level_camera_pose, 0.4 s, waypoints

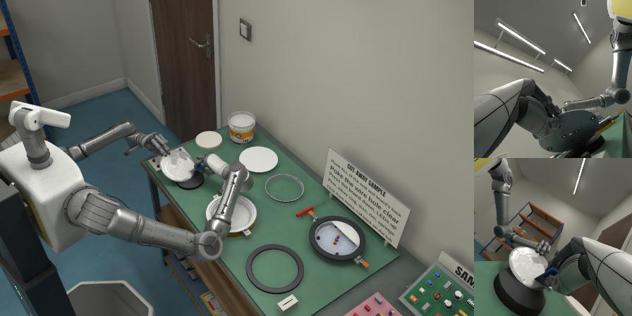R -158 1319 1430, -56 66 49, -52 -75 41, 3, tips 17 40 134, 26 59 135, 6 59 134, -11 46 60. L -306 1303 1503, 75 29 -59, -23 96 18, 0, tips 17 -40 133, 26 -52 135, 7 -52 134, -11 -47 60. Base. Camera 1402, 0 66 75, 100 0 0
R461830607444566549448425541003t500500500i500500500m500500500r500500500 L423826626575529441477596518000t500500500i500500500m500500500r500500500 B500500500

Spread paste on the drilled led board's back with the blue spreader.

R452825614440561552452421538000t499547471i493473485m500481489 Lt498455473i492522488m497520486
